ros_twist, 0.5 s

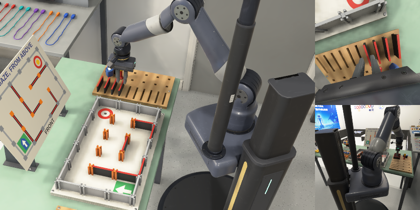R 438 361 60, 0 0 -100, 54 84 0, 20. Base. Camera -840 743 1168, 67 -30 -68, -35 -94 7

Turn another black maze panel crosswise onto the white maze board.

twist: {linear: {x: -0.002, y: 0.003, z: -0.064}, angular: {x: 0.00, y: 0.00, z: 0.02}}
gripper: {position: 0.020}
cmd_vel: {linear: {x: 0.000, y: 0.000}, angular: {z: 0.000}}
